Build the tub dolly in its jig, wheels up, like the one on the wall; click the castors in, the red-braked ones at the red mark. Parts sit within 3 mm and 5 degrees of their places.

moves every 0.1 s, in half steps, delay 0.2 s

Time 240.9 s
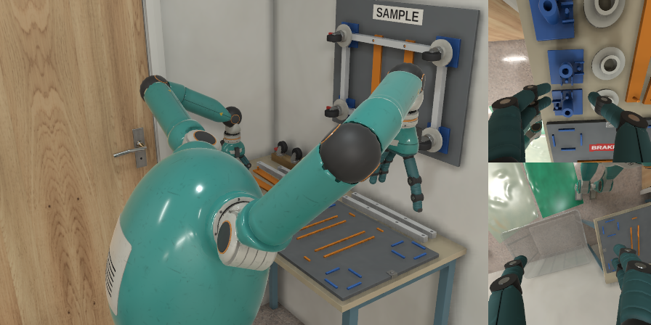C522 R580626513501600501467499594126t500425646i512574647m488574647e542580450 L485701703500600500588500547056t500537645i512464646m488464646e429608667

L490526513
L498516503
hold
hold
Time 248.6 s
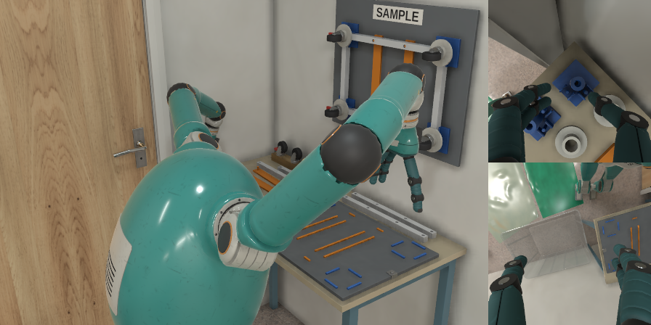C522 R580626513501600501467499594126t500425646i512574647m488574647e542580450 L451704748468595507524501597055t500537645i512464647m488464646e448617678

L496516507
hold
hold
hold
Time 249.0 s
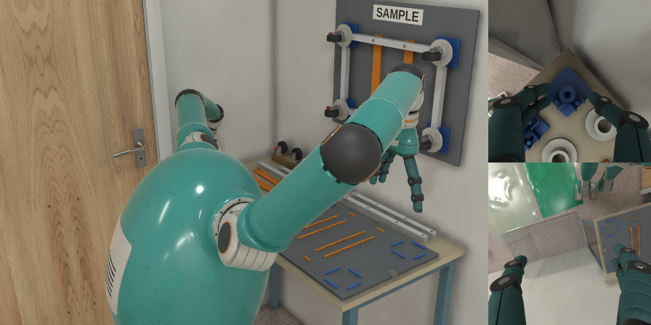C522 R580626513501600501467499594126t500425646i512574647m488574647e542580450 L449707752467594507521500598055t500537645i512464647m488464646e454623680

hold
L501512498497500501500t500492500i500508500m500508500
L500526496t500488500i500512500m500512500
L499530497t500488500i500512500m500512500
L498524499t500489500i500512500m500512500
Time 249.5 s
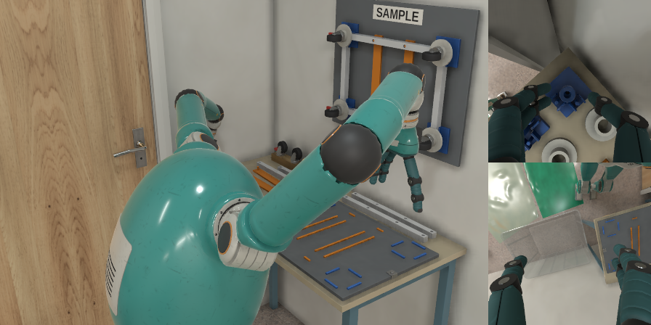C522 R580626513501600501467499594126t500425646i512574647m488574647e542580450 L449708751466594507521500598053t500535645i512465647m488465646e454624680

L500514500t500489500i500511500m500511500
Lt500495499i500505499m500503499
Lt500488495i500510496m500509497
Lt500481491i500515493m500514494
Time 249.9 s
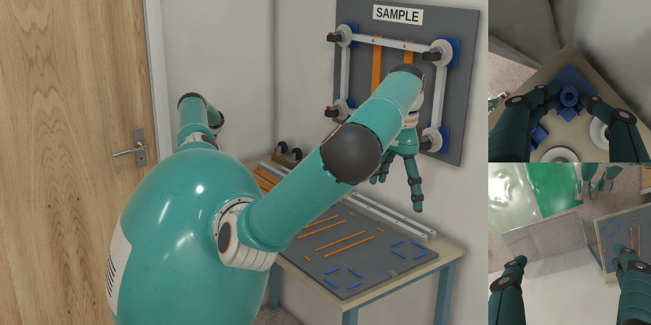C522 R580626513500600501467499594126t500425646i512574647m488574647e542580450 L449713751466594506521501598024t500521645i512480647m488480646e456626681

Lt500480491i500517494m500516495
L500496500t500480492i500517494m500516495
L500482500m500515495
L503466499t500480491
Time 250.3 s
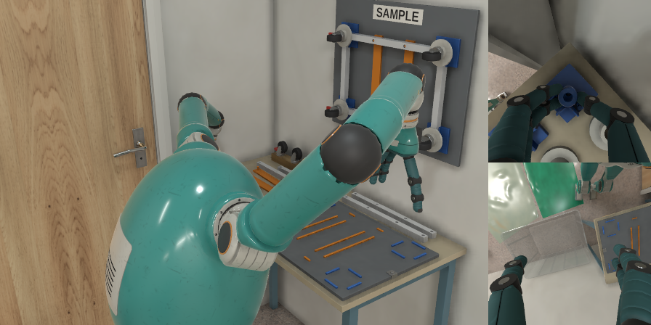C522 R580626513501600501467499594126t500425646i512574647m488574647e542580450 L449713751466594506521501598018t500518644i512482646m488483645e456626681

L510448495500504500500
L522438487500510500500
L545448476500518500500
L567468463500526500500
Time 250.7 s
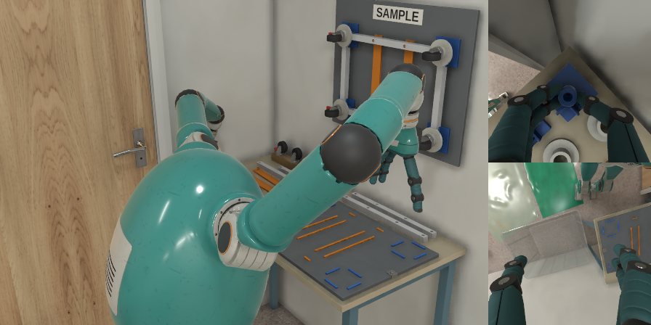C522 R580626513500600501467499594126t500425646i512574647m488574647e542580450 L450706751466594507522501598018t500517644i512482646m488483646e453622680

L583486457500532500500
L590496452500534500500
L594500449500536500500
L594500449498538499500
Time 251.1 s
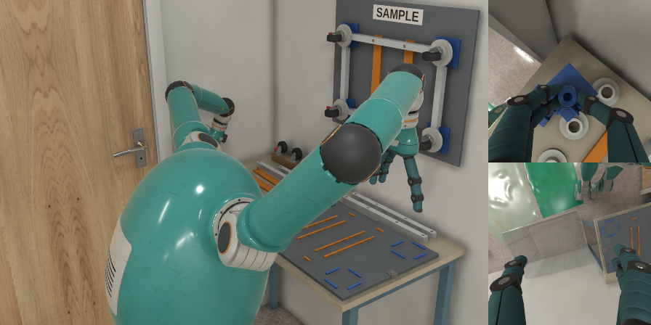C522 R580626513500600501467499594126t500425646i512574647m488574647e542580450 L463698744468594513539500592018t500517644i512482646m488483646e447615677

L593500451498536499500
L593502451500536500500
L591502450500536500500
L591500450498536499500
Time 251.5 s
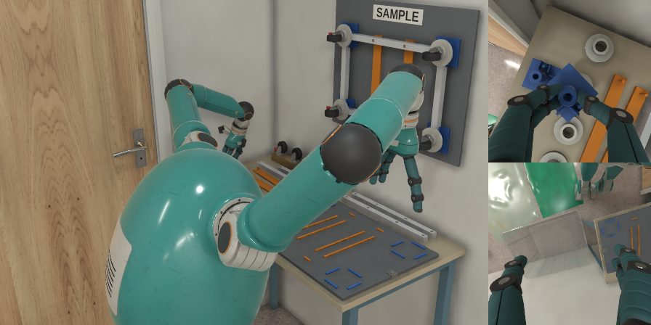C522 R580626513500600501467499594126t500425646i512574647m488574647e542580450 L483698733473594521563500578018t500517644i512482646m488483646e447614677

L591500450498536499500
L593500451498536499500
L593500451500536500500e544508508
L591500450500536500500e547504507
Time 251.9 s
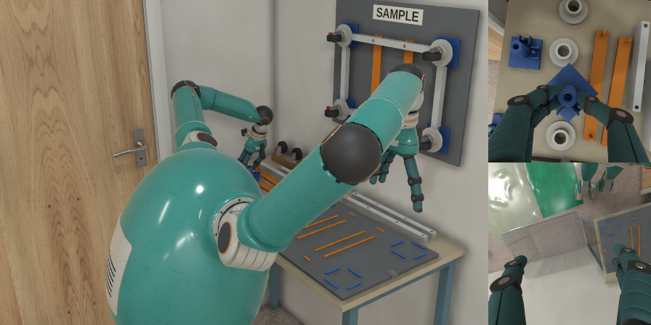C522 R580626513501600501467499594126t500425646i512574647m488574647e542580450 L503699723480594528582500558018t500517644i512482646m488483646e453616678

L594498449501538498500
L591500450500538500500
L591500450498536499500
L590500452498536499500
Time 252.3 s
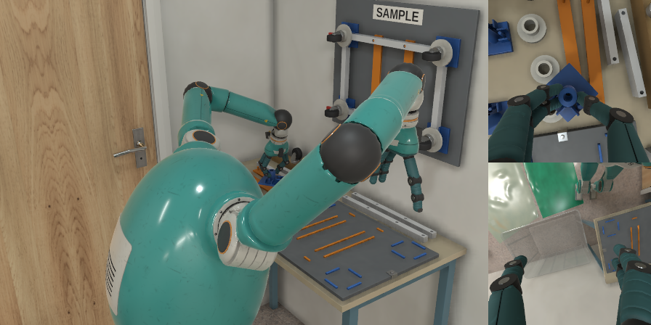C522 R580626513501600501467499594126t500425646i512574647m488574647e542580450 L524699712488594533594500533018t500517644i512482646m488483646e463618680

L590500452500536500500
L590500452501536498500
L589500454499536497500e558506493
L583502457498534499500
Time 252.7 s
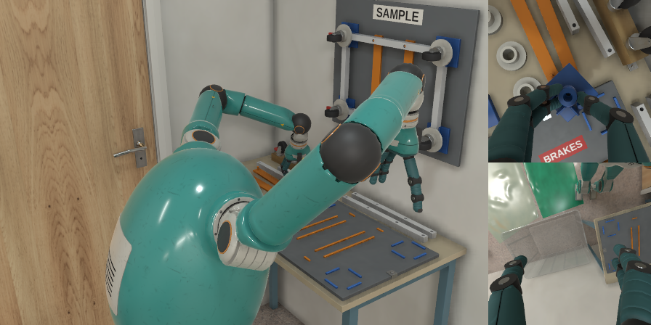C522 R580626513501600501467499594126t500425646i512574647m488574647e542580450 L544699702497594534600501506018t500517644i512482646m488483646e475621681

L563518466500526500500
L544532478501516498500
L521538489501508498500
L507530497500504500500
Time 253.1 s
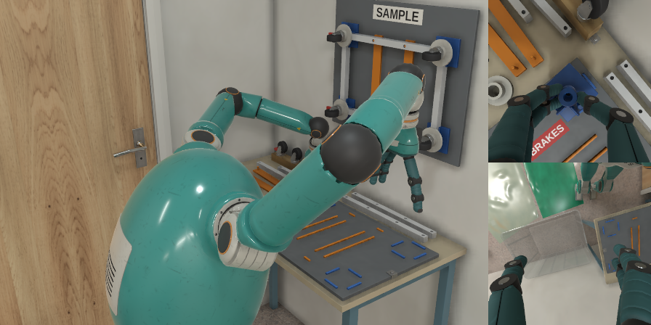C522 R580626513501600501467499594126t500425646i512574647m488574647e542580450 L562700693506594533598500482018t500517644i512482646m488483646e488623679

L500516500
hold
hold
L500500500
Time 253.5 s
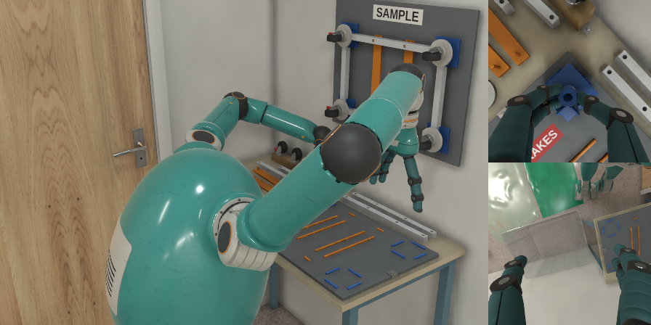C522 R580626513501600501467499594126t500425646i512574647m488574647e542580450 L565706691508594533598500478018t500517644i512482646m488483646e491626678

hold
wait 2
L502508501498500503500
L502516504496502507500
L501518503496502507500
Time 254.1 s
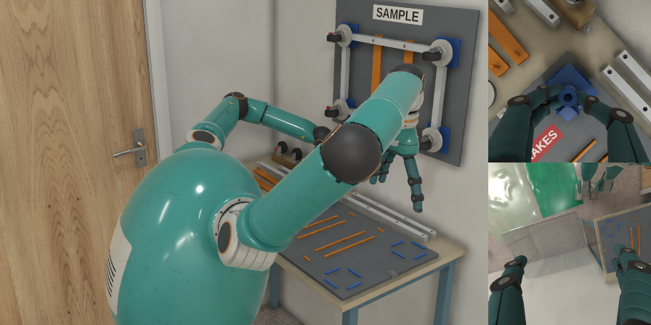C522 R580626513500600501467499594126t500425646i512574647m488574647e542580450 L565707691507594533598500478018t500517644i512482646m488483646e491626678

L501516503
L500510500
hold
hold
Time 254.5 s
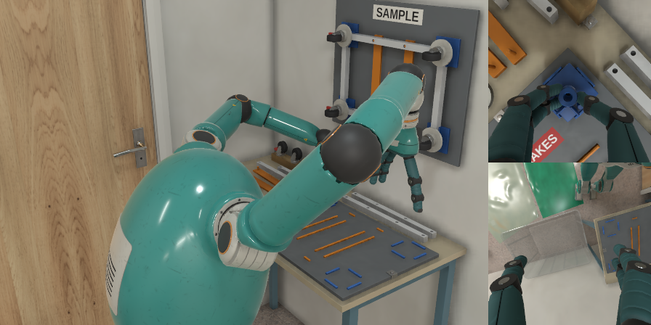C522 R580626513500600501467499594126t500425646i512574647m488574647e542580450 L565710692504595531597503477018t500517644i512482646m488483646e493628678

L500502500
hold
Lt500481492m500516494
Lt500486494i500513495m500512495
Lt500495499i500505499m500504499
Lt500501500i500499500m500499500
L500500500t500502500i500498500m500498500
Lt500503500i500497500m500497500
Lt500504500i500496500m500496500
L500496500t500513500i500488500m500487500
L500482500t500515500i500485500m500485500
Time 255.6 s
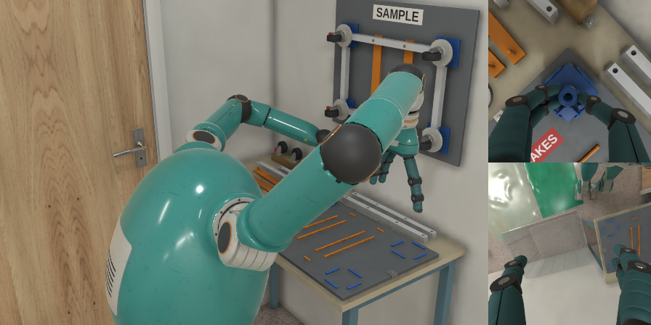C522 R580626513500600501467499594126t500425646i512574647m488574647e542580450 L565711692504595531597503477024t500521645i512479646m488480646e493629678

L496466502i500488500
L477458507497500501500t500507501
L454460514496500500500
L429476525493500500500
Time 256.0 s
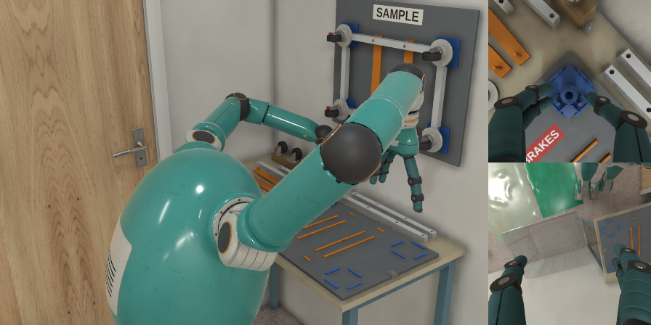C522 R580626513501600501467499594126t500425646i512574647m488574647e542580450 L564706692504595531597503477052t500535645i512466646m488466646e492627678

L409492531492500502500m500499501
L399500535492498502500
L399500535490498501500
L397500535490500501500
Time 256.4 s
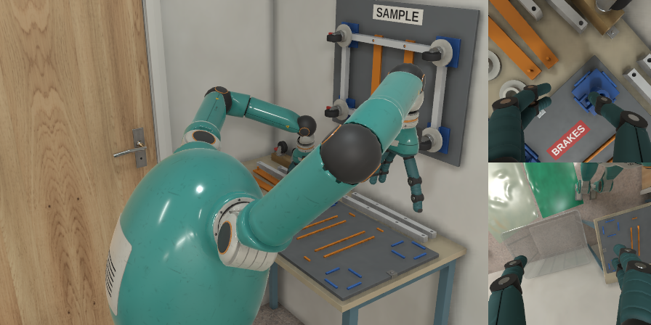C522 R580626513500600501467499594126t500425646i512574647m488574647e542580450 L547701697504596526597503477056t500537646i512464646m488464646e477622681

L397500535492500502500
L399500535492498502500
L399500535490498501500
L399500535490500501500
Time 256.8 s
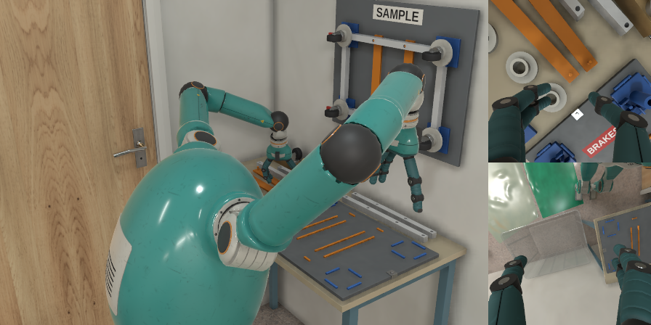C522 R580626513500600501467499594126t500425646i512574647m488574647e542580450 L525701705503598520597502478056t500537646i512464646m488464647e458617679

L397500535490500501500
L398500534491500504500e442488476
L398500534491498504500e451488477
L399500535490498501500e457490478
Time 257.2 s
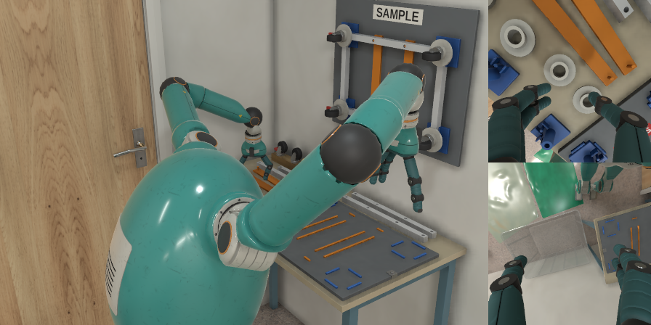C522 R580626513500600501467499594126t500425646i512574647m488574647e542580450 L502701712502599512598501478056t500537646i512464646m488464647e443612675

L398500536492500502500
L401498536492500502500
L402502534492500502500
L417510529493500500500
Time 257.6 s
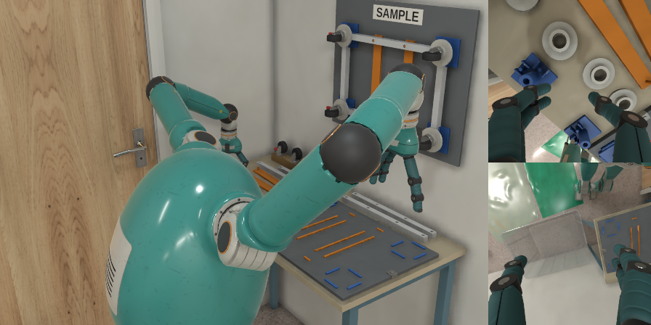C522 R580626513501600501467499594126t500425646i512574647m488574647e542580450 L481701719501600505598500478056t500537646i512464646m488464647e434610670

L438520521495500501500
L465528511
L488528504
L497518501
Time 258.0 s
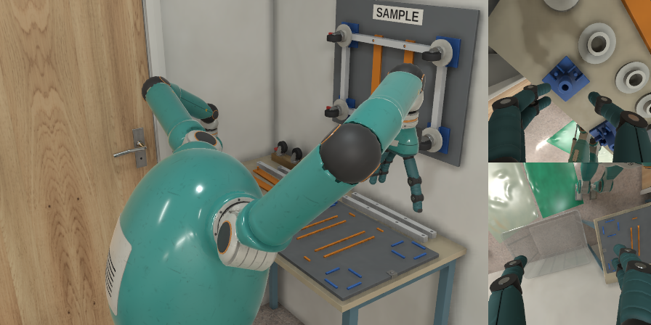C522 R580626513501600501467499594126t500425646i512574647m488574647e542580450 L464704724500600500598500479056t500537646i512464646m488464647e431609668

hold
L500500500
hold
hold
L500514500t500495500i500504500m500505500
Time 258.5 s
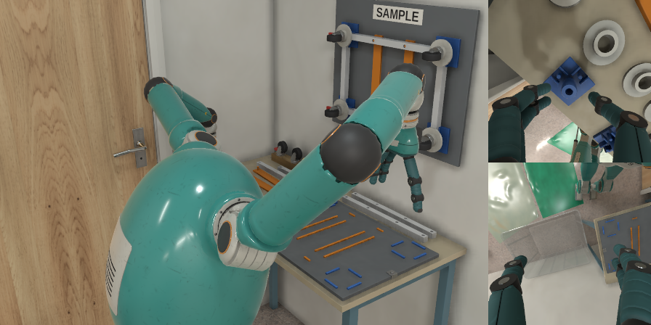C522 R580626513501600501467499594126t500425646i512574647m488574647e542580450 L463707724500600500598500479056t500537646i512464646m488464647e432610669

L500526500t500488500i500512500m500512500
L500530500502500501500t500488500m500512500
L500524500t500487500i500512500m500513500
L499514497t500488500i500512500m500513500
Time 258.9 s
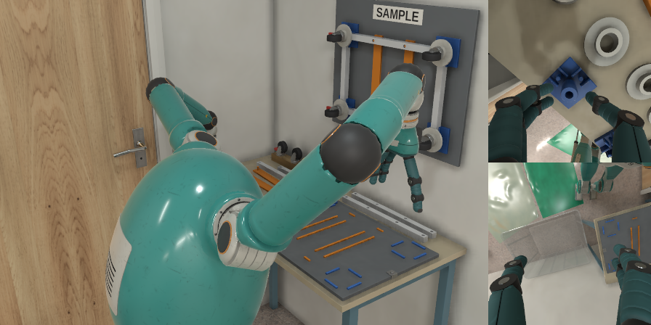C522 R580626513501600501467499594126t500425646i512574647m488574647e542580450 L463711724500600500598500479043t500530646i512470647m488470647e433611670

Lt500496499i500502500m500503499
Lt500489496i500508498m500509497
Lt500482492i500513495m500513494
Lt500478490i500518493m500517493
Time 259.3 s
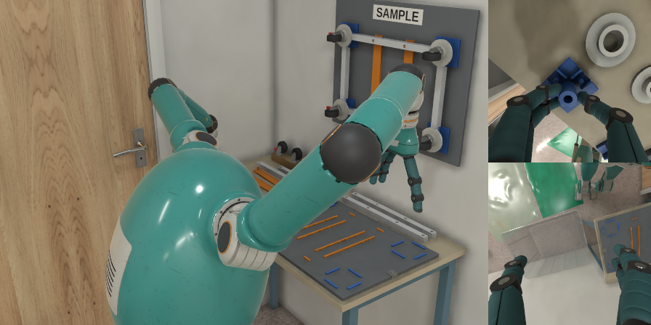C522 R580626513501600501467499594126t500425646i512574647m488574647e542580450 L463714724499600501598501479022t500520646i512480647m488481647e435611671

L500498500
L500484500i500518493m500517494
L502464501e479496488
L506444494m500516494e471492482
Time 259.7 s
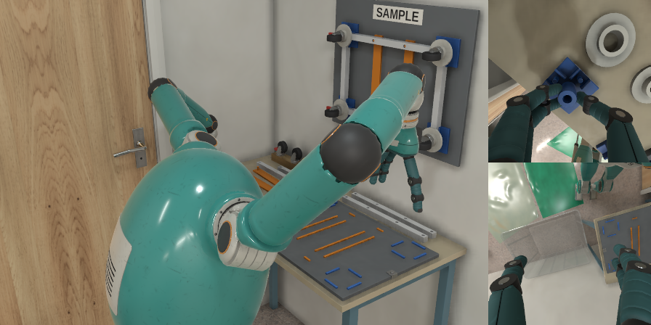C522 R580626513500600501467499594126t500425646i512574647m488574647e542580450 L463713724499600501598501479017t500517644i512481646m488483645e435611671

L513434482e470486477
L528440461e471482475
L544456440e476484478
L557474425e484486483
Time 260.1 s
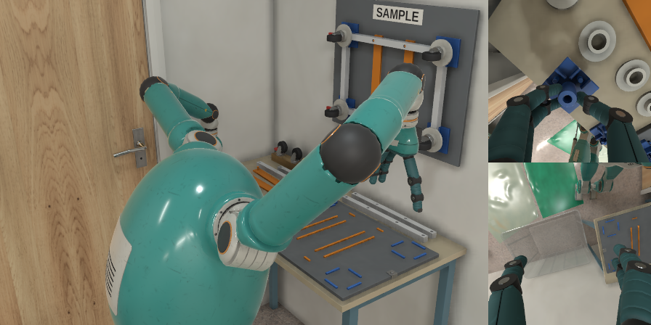C522 R580626513500600501467499594126t500425646i512574647m488574647e542580450 L465701722499600501598501479017t500517644i512481646m488483646e429609667

L563492416497500501500e495492492
L566500411e501496498
L566500411
L564500410
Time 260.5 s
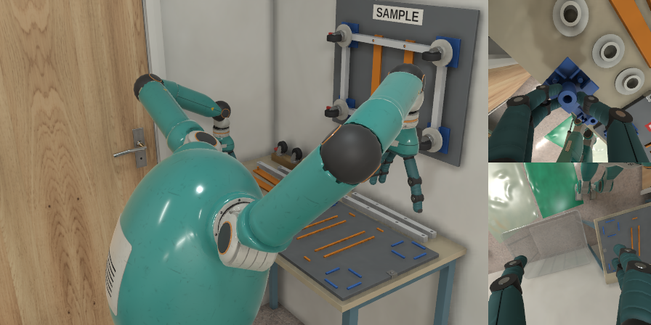C522 R580626513500600501467499594126t500425646i512574647m488574647e542580450 L478697705499600501598501479017t500517644i512481646m488483646e426606664

L564500410
L563500412498500499500
L563500412
L562500409
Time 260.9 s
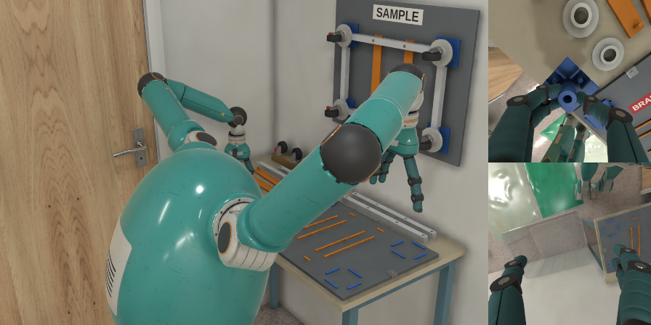C522 R580626513501600501467499594126t500425646i512574647m488574647e542580450 L492697686499600501598501479017t500517644i512481646m488483646e428606665

L562500409
L561500411
L560500410
L561498408
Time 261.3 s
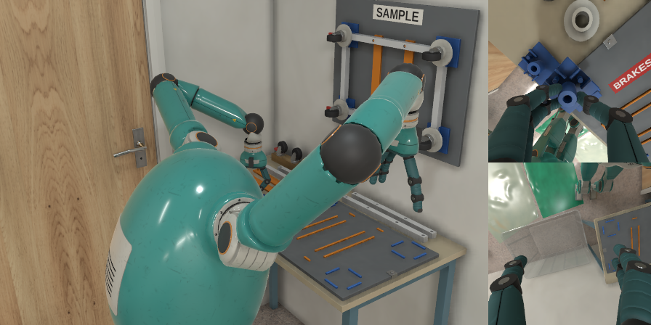C522 R580626513501600501467499594126t500425646i512574647m488574647e542580450 L506697666499600501598501478017t500517644i512481646m488483646e437608671

L561498408498502499500
L560500410e602532525
L560500410
L560498410
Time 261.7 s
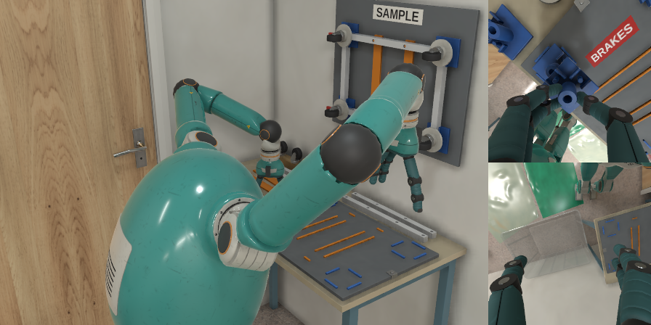C522 R580626513501600501467499594126t500425646i512574647m488574647e542580450 L519697647500600501597500478017t500517644i512481646m488483646e454614678

L558500409
L559500407
L559500407e623522474
L558500409e619516462
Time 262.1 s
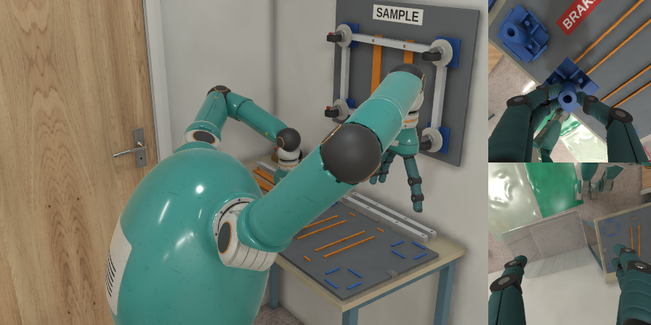C522 R580626513501600501467499594126t500425646i512574647m488574647e542580450 L532697627500600501597500478017t500517644i512481646m488483646e479621680

L556500408e617516450
L554500407e610518443
L555498405e601514435
L557498406498502499500i500519492m500515494e591510427
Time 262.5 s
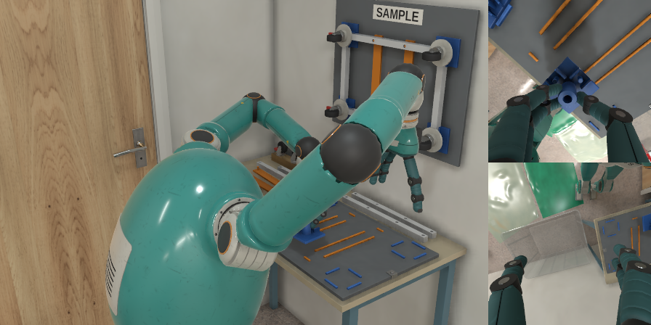C522 R580626513500600501467499594126t500425646i512574647m488574647e542580450 L545697607500600500598500478017t500517644i512481646m488483646e506626672

L554500407
L552504407
L550508414
L539528432
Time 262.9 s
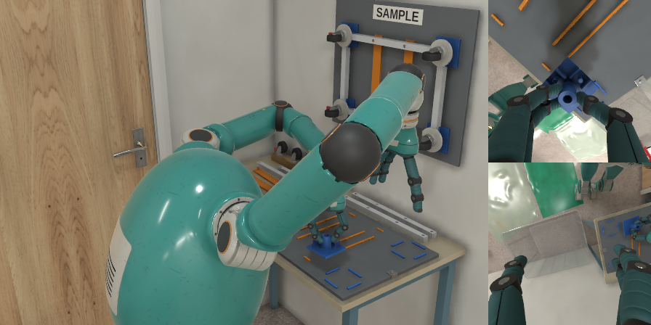C522 R580626513501600501467499594126t500425646i512574647m488574647e542580450 L557697586500600500597500477017t500517644i512482646m488483646e527629656

L525546455
L512546479
L504534493
L500518500
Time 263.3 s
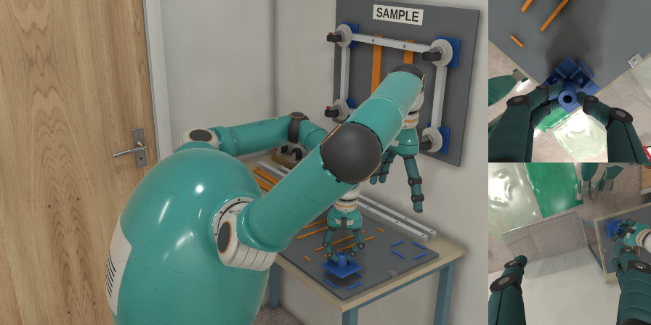C522 R580626513500600501467499594126t500425646i512574647m488574647e542580450 L564704573500600500597500477017t500517644i512482646m488483646e537634642

hold
hold
hold
hold
L503504499502504501500
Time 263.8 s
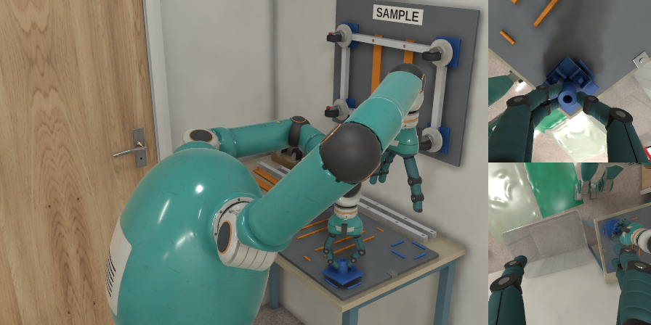C522 R580626513501600501467499594126t500425646i512574647m488574647e542580450 L565707573500600500597499477017t500517644i512482646m488483646e538637641

L505508499503506502500
L504512498503506502500
L503514499503506502500
L502516501
L500514500
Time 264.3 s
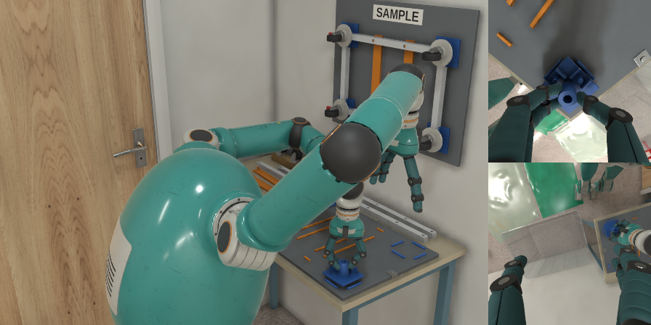C522 R580626513500600501467499594126t500425646i512574647m488574647e542580450 L565709573499600501596501474017t500517644i512482646m488483646e539637640

hold
hold
hold
Lt500490497i500510497m500508498
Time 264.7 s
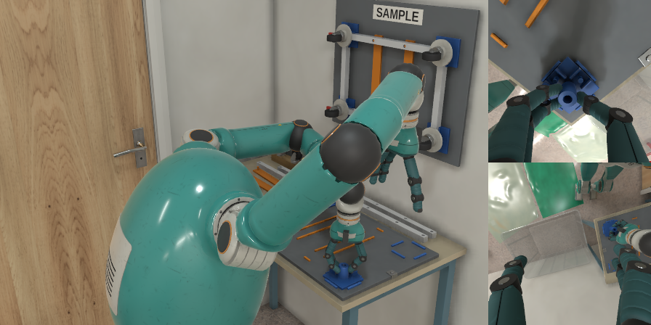C522 R580626513500600501467499594126t500425646i512574647m488574647e542580450 L566711573499600502596502472018t500517645i512481646m488483646e539639639

L500500500t500501500i500501500m500501500
Lt500501500i500499500m500499500
Lt500502500i500497500m500497500
Lt500503500i500496500m500496500
L500496500t500509500i500492500m500491500
L500482500t500517500i500485500m500484500
L500464504
L489456522t500510500
L478458543m500496500
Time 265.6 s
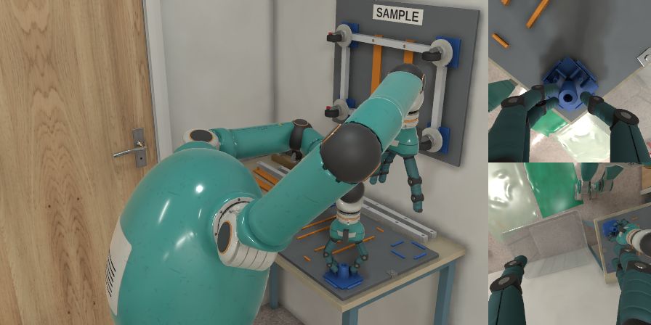C522 R580626513500600501467499594126t500425646i512574647m488574647e542580450 L566709573499600502596502472037t500527645i512472646m488474646e539638639

L464474567e459472564
L454492587
L449500595500498500500
L447500594
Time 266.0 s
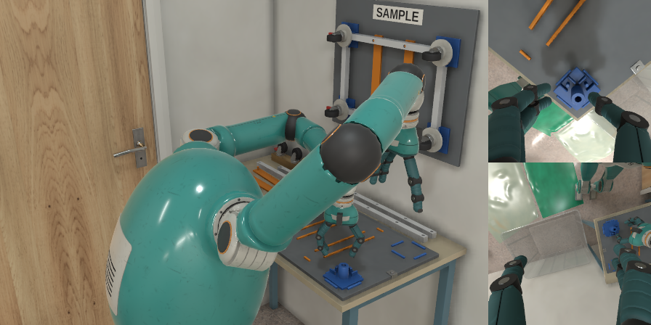C522 R580626513500600501467499594126t500425646i512574647m488574647e542580450 L561701581499600502596501472055t500537645i512464646m488465646e534632648

L446500593500498500500
L444500592
L440500590499498502500e398478560
L439500589
